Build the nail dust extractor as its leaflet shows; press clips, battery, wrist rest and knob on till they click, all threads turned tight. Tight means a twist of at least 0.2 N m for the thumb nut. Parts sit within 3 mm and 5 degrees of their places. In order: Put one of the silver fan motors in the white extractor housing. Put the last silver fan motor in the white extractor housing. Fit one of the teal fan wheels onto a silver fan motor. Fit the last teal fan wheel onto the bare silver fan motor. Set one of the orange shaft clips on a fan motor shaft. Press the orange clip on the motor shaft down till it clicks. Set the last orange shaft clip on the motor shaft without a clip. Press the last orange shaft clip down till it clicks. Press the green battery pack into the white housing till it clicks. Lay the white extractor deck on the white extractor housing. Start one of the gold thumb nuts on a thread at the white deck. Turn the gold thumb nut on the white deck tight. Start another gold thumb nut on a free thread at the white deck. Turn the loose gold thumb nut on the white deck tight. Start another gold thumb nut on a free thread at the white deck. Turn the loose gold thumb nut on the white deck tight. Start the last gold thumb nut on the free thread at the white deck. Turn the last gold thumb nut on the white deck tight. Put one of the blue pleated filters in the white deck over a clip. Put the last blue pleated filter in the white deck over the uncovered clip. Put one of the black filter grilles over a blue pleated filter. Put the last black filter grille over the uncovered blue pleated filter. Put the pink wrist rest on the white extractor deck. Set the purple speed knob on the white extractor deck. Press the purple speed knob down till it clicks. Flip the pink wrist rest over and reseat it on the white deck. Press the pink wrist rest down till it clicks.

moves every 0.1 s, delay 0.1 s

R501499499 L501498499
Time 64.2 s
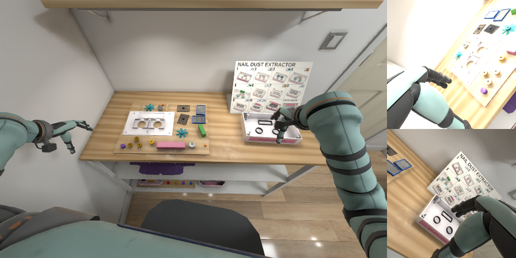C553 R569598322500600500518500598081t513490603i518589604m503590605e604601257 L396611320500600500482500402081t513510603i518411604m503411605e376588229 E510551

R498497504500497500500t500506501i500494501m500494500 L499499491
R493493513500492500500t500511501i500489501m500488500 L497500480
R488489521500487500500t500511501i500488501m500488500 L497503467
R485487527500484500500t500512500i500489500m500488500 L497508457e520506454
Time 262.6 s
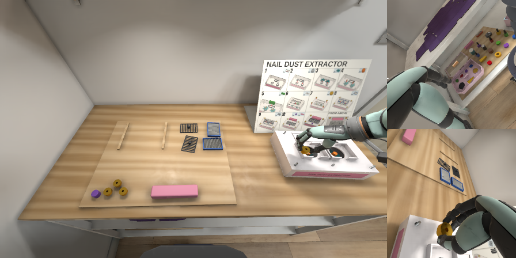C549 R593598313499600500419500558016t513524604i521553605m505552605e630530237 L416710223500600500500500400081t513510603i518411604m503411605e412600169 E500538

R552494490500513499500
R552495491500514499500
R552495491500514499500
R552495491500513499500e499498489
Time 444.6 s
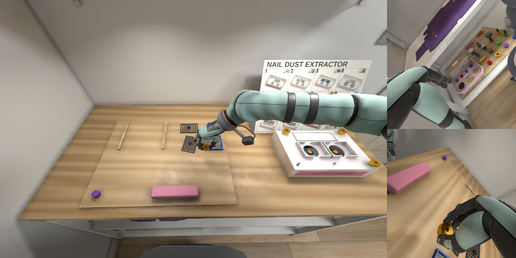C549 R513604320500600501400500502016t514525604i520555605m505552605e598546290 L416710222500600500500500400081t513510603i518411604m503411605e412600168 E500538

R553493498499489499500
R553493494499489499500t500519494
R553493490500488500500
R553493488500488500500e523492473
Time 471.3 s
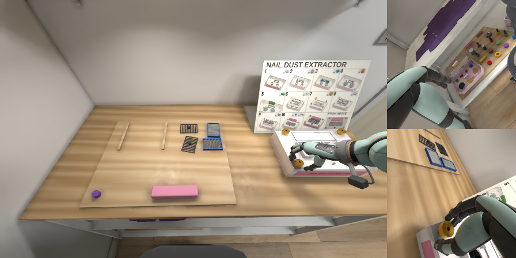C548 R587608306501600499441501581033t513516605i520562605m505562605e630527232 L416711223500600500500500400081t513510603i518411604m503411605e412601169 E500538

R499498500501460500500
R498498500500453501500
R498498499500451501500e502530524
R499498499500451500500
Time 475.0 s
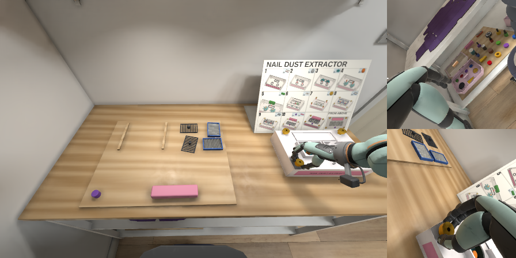C549 R587608306499600499466501594017t512525604i520555605m506554605e629526231 L416710223500600500500500400081t513510603i518411604m503411605e412601169 E500538

R500499499500540500500
R500499500500546499500
R500499500500550499500e505538527
R500499499500551499500
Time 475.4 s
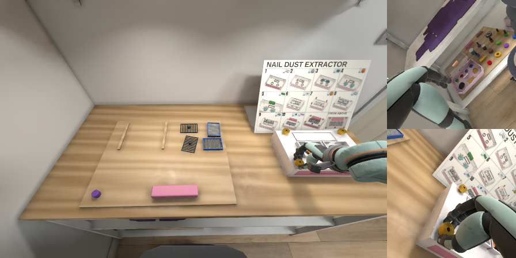C549 R587608306498600499529501596017t513525604i520555605m506554605e631532235 L416710223500600500500500400081t513510603i518411604m503411605e412601169 E500538

R500499500499550499500
R500499500499547499500
R500499500500530498500
hold
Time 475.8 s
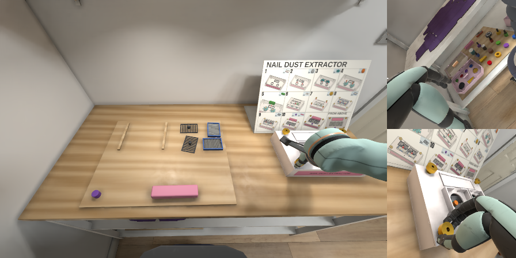C549 R587608306498600501584502554017t513524605i520554605m506554605e630548251 L416710223500600500500500400081t513510603i518411604m503411605e412601169 E500538

R500498499499502499500
hold
hold
hold
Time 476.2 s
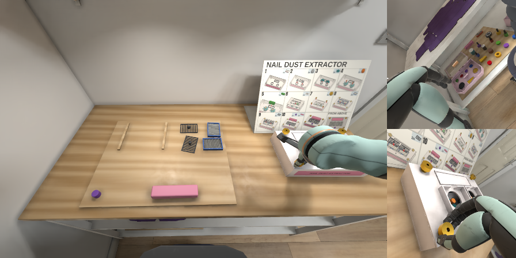C549 R587608306499600500586501551017t513524605i520554605m506553605e628550254 L416710223500600500500500400081t513510603i518411604m503411605e412601169 E500538

hold
R500499499
R501499499
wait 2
R501499499500499500500t501512497i500494499m499496499
R501499499500498500500t500505499i500498499m500498499
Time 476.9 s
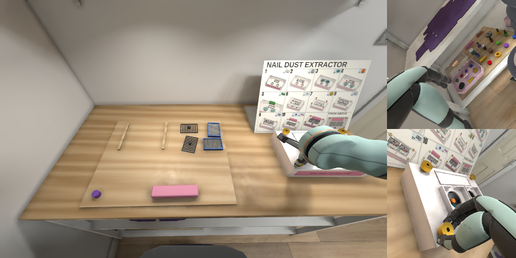C549 R587608306499600500586501551017t513524605i520554605m506553605e628550254 L416710223500600500500500400081t513510603i518411604m503411605e412601169 E500538

R500499499500497500500t500499500i500501500m500501500
R500499499500493500500t500499500
R501499499500477500500t500498500i499502500m500502500
R500499499501461500500t500498500i500502500m500503500
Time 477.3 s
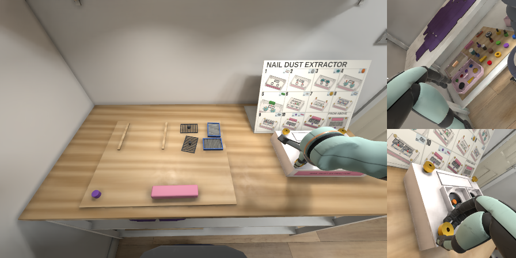C549 R587608306499600500583501556020t513522605i520555605m505554605e629549252 L416710223500600500500500400081t513510603i518411604m503411605e412601169 E500538

R500498499501452500500t500495500i500505500m500505500
R499497499501450500500t500494499i500506500m500506500
R499497500501450501500t500496500i500504500
R499498500500451501500m500503500
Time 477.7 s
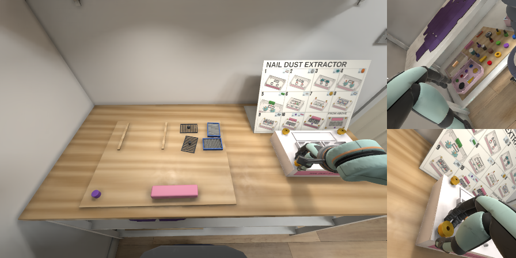C548 R587608306500600499532501595029t513518605i520560605m505559605e631536237 L416710223500600500500500400081t513510603i518411604m503411605e412601169 E500538

R499498499501457501500
R500498500501464501500
R501498500501467501500
R501498501501468500500
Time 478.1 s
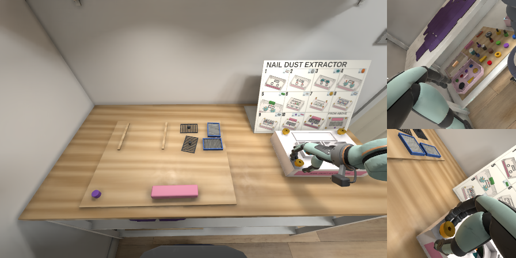C549 R587608306500600499468501595033t513516605i520562605m505562605e630526232 L416710223500600500500500400081t513510603i518411604m503411605e412601169 E500538

R501498501501468500500
R499498500500466500500
R498498500501460500500
R498498499501454500500
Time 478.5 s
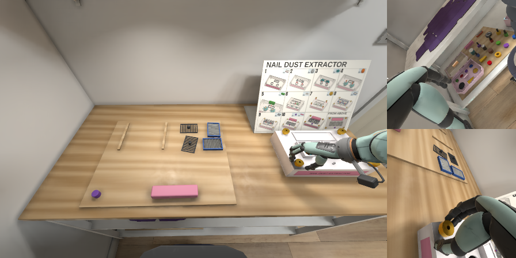C549 R587608306500600499427501568033t513516605i520562605m505562605e630530233 L416710223500600500500500400081t513510603i518411604m503411605e412601169 E500538

R498498499500451501500e502530524
R499498499500451500500
R499498500500451500500
R499499499500451499500
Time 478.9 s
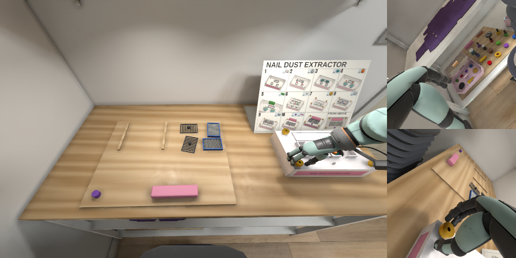C549 R587608306499600500400499503033t513516605i520562605m505562605e631542243 L416710223500600500500500400081t513510603i518411604m503411605e412601169 E500538

R499498499500451499500
R499498499500455499500
R500499499500472499500
R500498499500490498500
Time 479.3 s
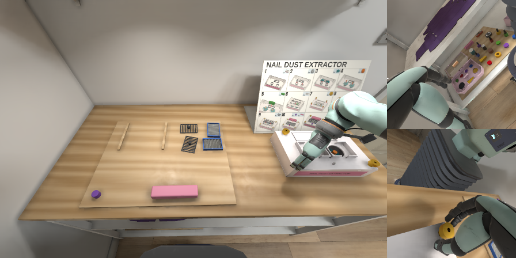C549 R587608306499600500423499436033t513516605i520562605m505562605e627552256 L416710223500600500500500400081t513510603i518411604m503411605e412601169 E500538

hold
hold
Rt500505500i500497500m500498501
Rt500507500i500495500m500496501
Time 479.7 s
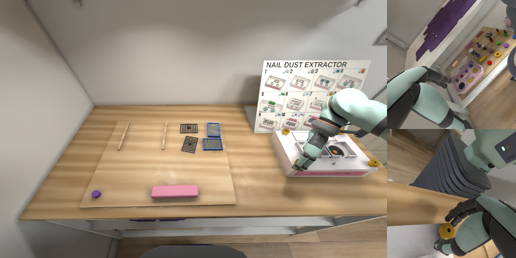C549 R587608306500600500429500429033t513516605i520562605m505562605e626553258 L416710223500600500500500400081t513510603i518411604m503411605e412601169 E500538

R499499499i500495500m500495500
Rt500506500i500495500m500494500
Rt499505500i500495500m500494500
Rt499500500i500495500m500494500
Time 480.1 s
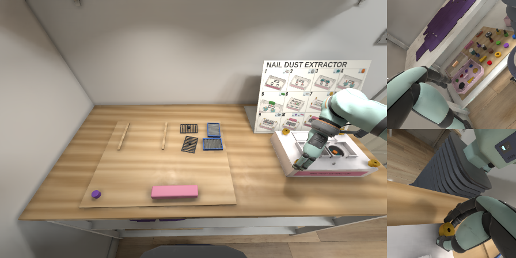C549 R587608306500600500429500430021t513523605i520556605m505557606e626553258 L416710223500600500500500400081t513510603i518411604m503411605e412601169 E500538

Rt500503499i500499500m500498499
Rt501508498i500498499m500496498
Rt501514496i499496498m500495497
Rt501516495i499494498m500493497
R500498499501503500500
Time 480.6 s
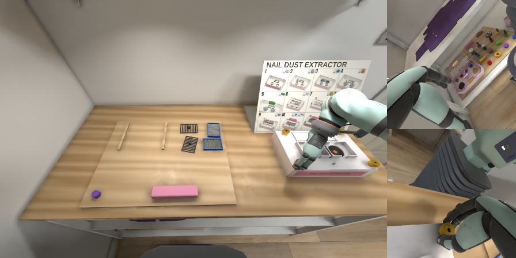C549 R587608306500600500429500430018t513525605i520554605m506556606e626553258 L416710223500600500500500400081t513510603i518411604m503411605e412601169 E500538

R500498499500521500500i499494498m499492497
R499498498500540500500
R499498498500548500500e512477467
R500498498500550501500
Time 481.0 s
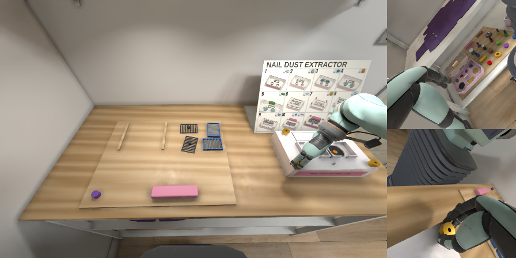C549 R587608306501600500407501463017t513525604i520554605m505555605e629551252 L416710223500600500500500400081t513510603i518411604m503411605e412601169 E500538

R500498499500550500500
R499498499500550500500
R499498499501550500500
R500498499500549500500
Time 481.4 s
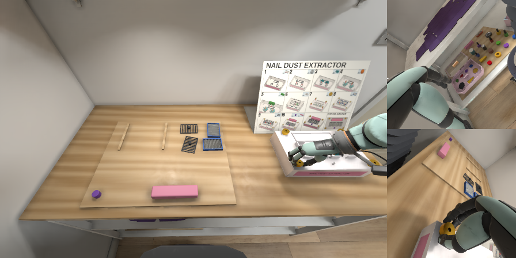C548 R587608306501600499407501537017t512526604i520554605m505556605e631538239 L416711223500600500500500400081t513510603i518411604m503411605e412601169 E500538

R500498499500543500500t503513496
R500498499500536500500
R499498499500532501500
R499498499500532501500
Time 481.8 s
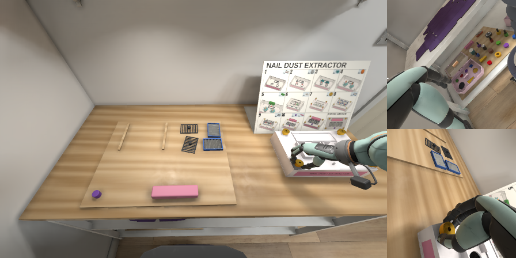C548 R587608306500600499445501584017t513526604i520555605m505556605e630528232 L416711223500600500500500400081t513510603i518411604m503411605e412601169 E500538

R499498498500533500500
R499498499500534500500
R499498499501540500500
R499498499501547499500
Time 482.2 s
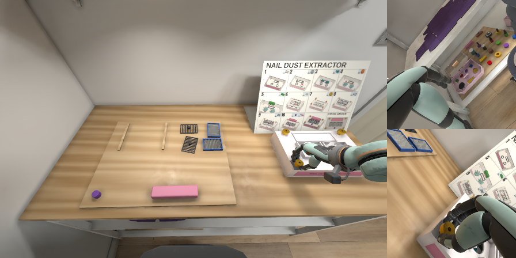C548 R587608306499600499493501600017t513526604i521555605m505556605e630528232 L416711223500600500500500400081t513510603i518411604m503411605e412601169 E500538

R500498500500550499500t501512496i498492498
R500498500500550500500e500543535
R500498499500550499500
R500498499499547499500
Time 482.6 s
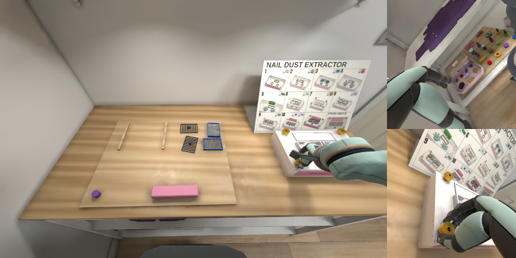C549 R587608306498600500563501577017t514525604i520555605m505555605e632543242 L416710223500600500500500400081t513510603i518411604m503411605e412600169 E500538

R499498500499530499500
R499497500500511498500
R500497499500502499500
hold
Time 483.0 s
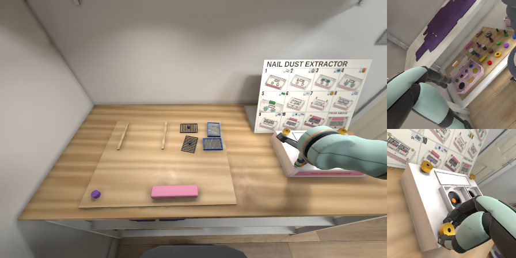C549 R587608306499600501587500550017t512525604i520554605m505555605e628551254 L416710222500600500500500400081t513510603i518411604m503411605e412600168 E500538

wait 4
R499497499
hold
hold
Rt502508498i499496499m500496498
R499497498500499500500t500501500i500499500m500499500
R499497498500497500500t500499500i500501500m500501500
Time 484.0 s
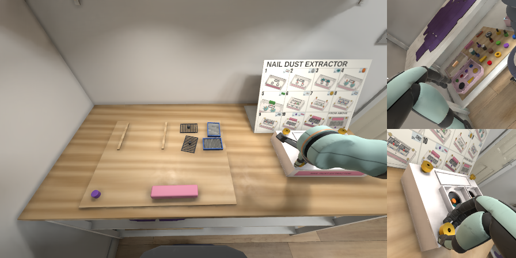C549 R586608306499600500587501550017t512525604i520554605m504555605e628551254 L416710222500600500500500400081t513510603i518411604m503411605e412600168 E500538

R500497499500492500500t500498500i500501500m500501500
R500498499500477500500t500498500i500502500m500502500
R500499499500461501500t500498500i500503500m500502500
R500499498501453501500t500494500i500506500m500505500
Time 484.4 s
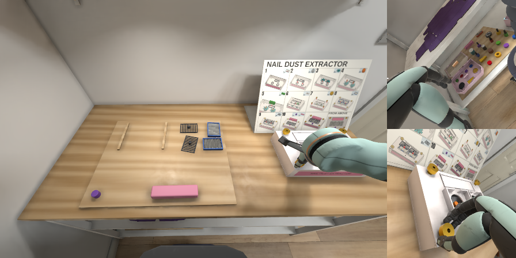C549 R587607306499600500576501564021t512522604i520556605m504557606e630549249 L416710222500600500500500400081t513510603i518411604m503411605e412600168 E500538

R500498499501451500500
R499498500501450500500m501503500
R499498500501452501500
R499498499500457501500
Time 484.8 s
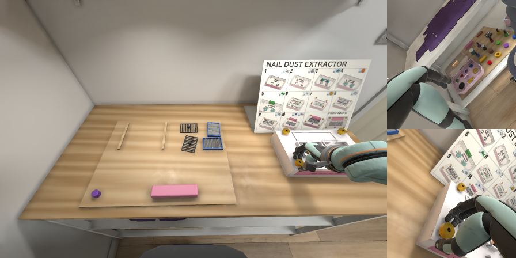C549 R587608306500600499515501599031t512517604i520561605m505562606e631533235 L416710223500600500500500400081t513510603i518411604m503411605e412601169 E500538

R500498499500463500500
R501498500501466501500
R501498500501467501500
R501498501501468500500
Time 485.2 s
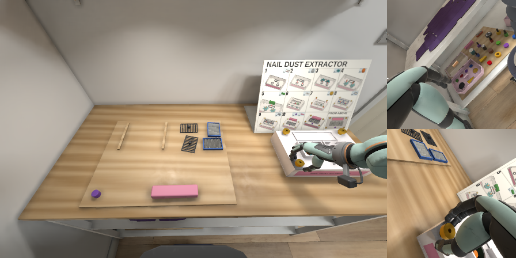C549 R586608305500600499457501590032t512517604i520562605m505562606e629526231 L416710223500600500500500400081t513510603i518411604m503411605e412600169 E500538

R500498500501466500500
R499498500500460500500
R498498499500454500500
R498498499501451501500
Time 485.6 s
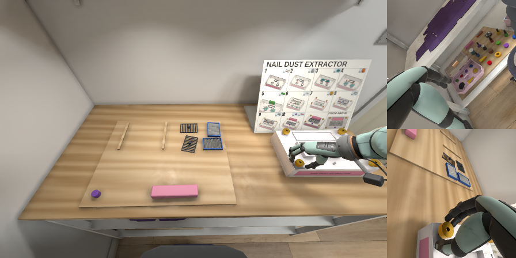C549 R587608306501600499417501556032t512517604i520562605m505562606e631532234 L416710223500600500500500400081t513510603i518411604m503411605e412601169 E500538

R499498499500451500500e500532528
R499498499500451499500
R499498499500456499500
R499499499500474499500
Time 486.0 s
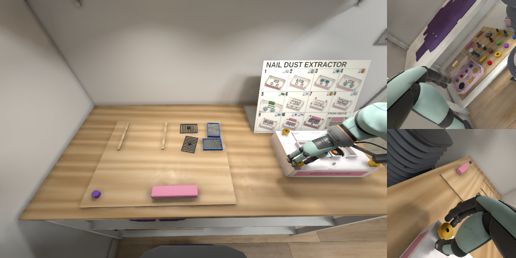C548 R587608306500600500401500485032t512517604i520562605m505562606e631546246 L416710223500600500500500400081t513510603i518411604m503411605e412601169 E500538

hold
hold
R500498499500500500500
hold
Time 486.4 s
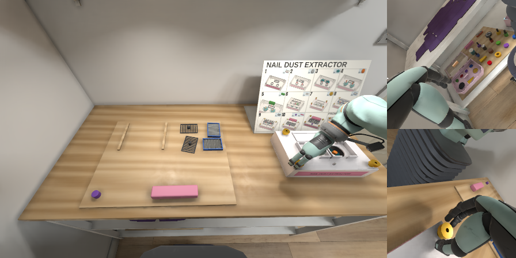C549 R587608306500600500407500463032t512517604i520562605m505562606e629550250 L416710223500600500500500400081t513510603i518411604m503411605e412601169 E500538

hold
R499499499
Rt501502500i500499500m500498500
Rt501506500i500495500m500494500
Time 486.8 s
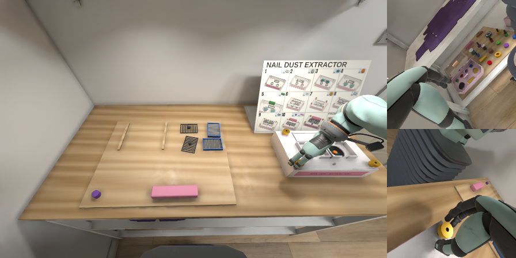C549 R587608306500600500407500463032t512517604i520562605m505562606e629550250 L416711223500600500500500400081t513510603i518411604m503411605e412601169 E500538

hold
Rt500505500i500495500m500494499
Rt500504500i500495500m500494499
Rt500499500i500495500m500494500
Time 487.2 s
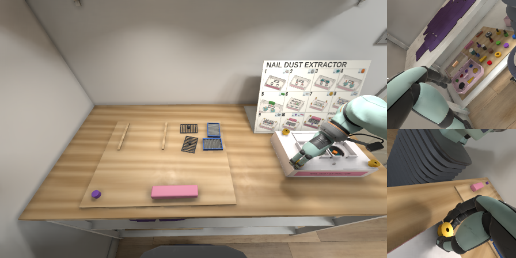C549 R587608306500600500407500463021t513522605i520556605m505555605e629550250 L416711223500600500500500400081t513510603i518411604m503411605e412601169 E500538

Ri500495500m500498500
Rt500508498i499496499m500497499
Rt502522493i498492497m499493496
Rt503531487i497486494m499487493
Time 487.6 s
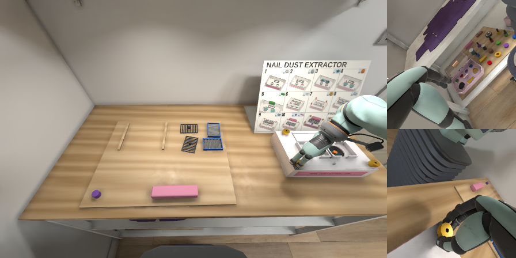C549 R587608306500600500407500463018t513522604i520553606m505553605e630550250 L416711223500600500500500400081t513510603i518411604m503411605e412601169 E500538

Rt504530487i498485494m499486493
R499498498500511500500t504530487i498483493m500486493
R499497498500529500500t504529487
R500498498500540500500i497484494
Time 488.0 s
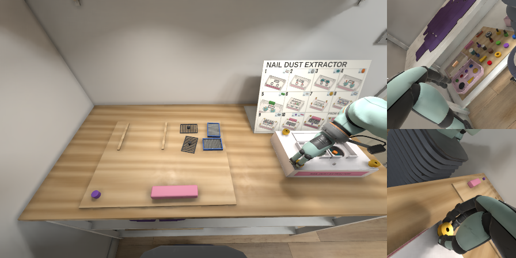C549 R587608306500600500403500475015t511525604i521552605m505551604e630549249 L416710222500600500500500400081t513510603i518411604m503411605e412601169 E500538

R500498498500543500500t507530487i496486495
R500498499500544500500
R500498500500544500500t511530487m498484493
R500497500500532500500
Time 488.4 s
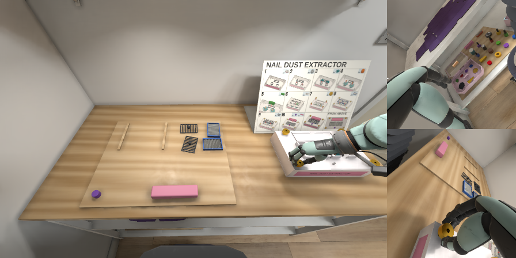C548 R587608306500600500408500538014t506525603i520551605m507553605e632538238 L416710223500600500500500400081t513510603i518411604m503411605e412601169 E500538

R500497499500515501500t514530487m497484492
hold
Rt517530486m497483491
Rt516528487m499484492
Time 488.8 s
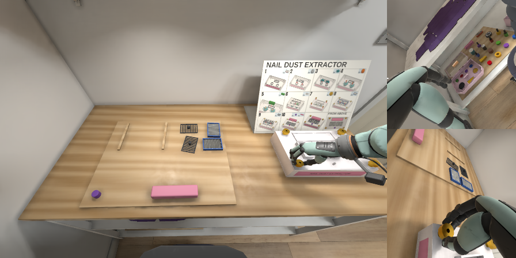C549 R587608306499600500417499556013t505526603i520551605m504552605e631532234 L416710223500600500500500400081t513510603i518411604m503411605e412601169 E500538

Rt507514496i498493497m500494497
Rt498499500i500499500m501502501
R498498498500501499500t498498500i500499500m501503501
R499498499t499498500i499500500m501503501
Rt500498499i499501499m501503500
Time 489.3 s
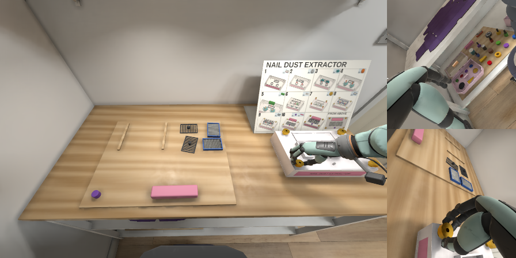C549 R587608306499600500418500557017t505524604i521553606m504553605e631532234 L416710223500600500500500400081t513510603i518411604m503411605e412601169 E500538

Rt500497500i499503500m501504500
Rt504491501i500510500m500510500
Rt506490501i500514500m500510500
Rt506492501i500510500
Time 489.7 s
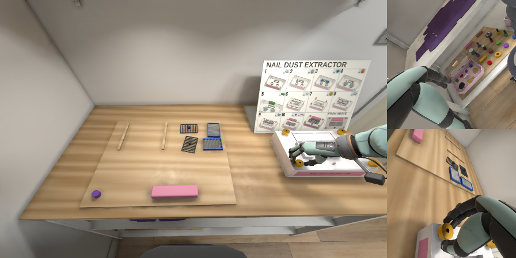C548 R587608306500600500418500557025t505520603i520557605m505559605e631532234 L416711223500600500500500400081t513510603i518411604m503411605e412601169 E500538

R499498499t505496500i500504500
Rt503499500
Ri500499500
hold
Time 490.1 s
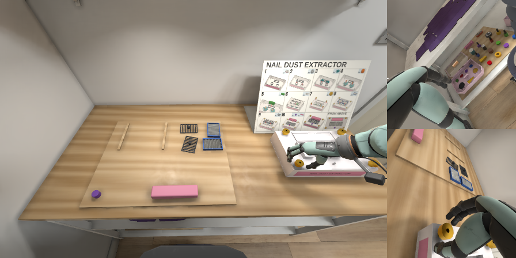C548 R587608306500600500418500557041t512513604i520566605m505566605e631532234 L416711223500600500500500400081t513510603i518411604m503411605e412601169 E500538

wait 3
R500493499
R500487499
R499483499
R499480499
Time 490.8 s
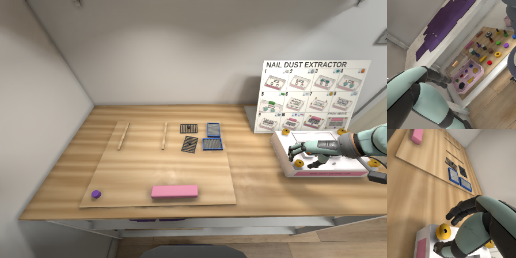C549 R587605306500600500418500557041t512513604i520566605m505566605e630530234 L416710223500600500500500400081t513510603i518411604m503411605e412601169 E500538

R499484499
hold
hold
hold
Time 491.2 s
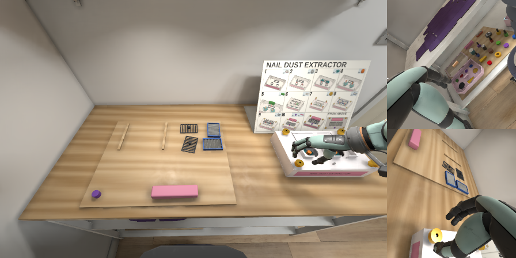C548 R587600306500600500418500557041t512513604i520566605m505566605e630527232 L416711223500600500500500400081t513510603i518411604m503411605e412601169 E500538

hold
hold
R499499500
hold
hold
